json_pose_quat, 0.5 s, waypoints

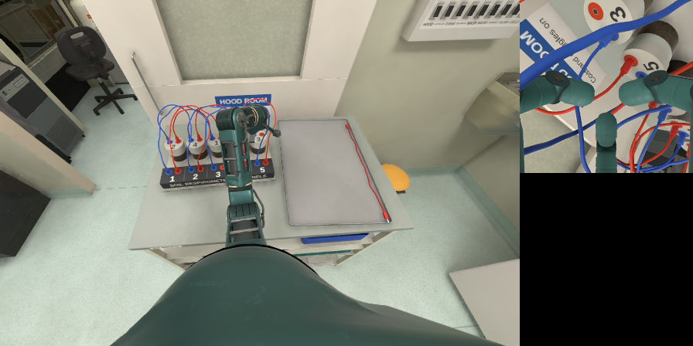R 680 -63 1073, 63 -1 -78, -29 93 -25, 24, tips 0 -20 137, 18 10 136, -18 10 136. Base. Head -8 54. Camera 102 -10 1570, 58 -8 -81, -14 -99 0
{"arm": {"position": [0.680, -0.063, 1.073], "rotation": [0.325, -0.180, 0.926, -0.070], "gripper": 0.024, "thumb": [0.000, -0.020, 0.137], "index": [0.018, 0.010, 0.136], "middle": [-0.018, 0.010, 0.136]}, "base": [0.000, 0.000, 0.000], "head": [-0.144, 0.950]}

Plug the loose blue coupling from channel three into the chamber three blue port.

{"arm": {"position": [0.568, -0.050, 1.109], "rotation": [0.267, -0.183, 0.944, -0.058]}, "base": [0.000, 0.000, 0.001]}
